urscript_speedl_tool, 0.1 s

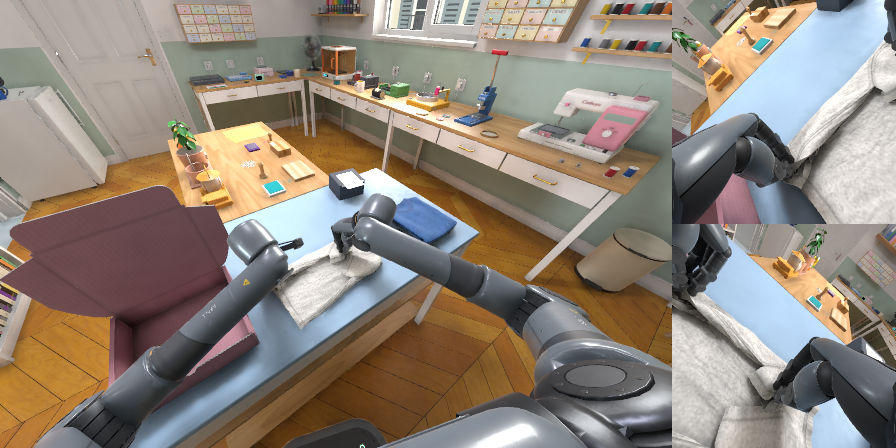R 23 535 460, 3 100 -5, -64 5 77, 0, tips 16 39 124, 24 50 125, 6 51 126, -13 48 121. L -174 537 358, 10 97 -20, 42 -22 -88, 0, tips 16 -41 124, 24 -53 125, 6 -51 126, -13 -47 121. Base. Head -14 43. Camera 579, 0 68 73, 100 0 0

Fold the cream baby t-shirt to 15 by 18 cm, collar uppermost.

speedl(in_tool([0.001, -0.008, 0.022, 0.05, 0.00, 0.00]), a=5) # right
rq_move(254) # right
set_thumb([0.000, 0.000, 0.000]) # right
set_index([0.000, 0.000, 0.000]) # right
set_middle([0.000, 0.000, 0.000]) # right
set_ring([0.000, 0.000, 0.000]) # right
speedl(in_tool([0.004, 0.005, 0.040, -0.14, 0.03, -0.02]), a=5) # left
rq_move(255) # left
set_thumb([0.000, 0.000, 0.000]) # left
set_index([0.000, 0.000, 0.000]) # left
set_middle([0.000, 0.000, 0.000]) # left
set_ring([0.000, 0.000, 0.000]) # left
set_base([0.000, 0.000, 0.00])
set_head([0.00, 0.00])
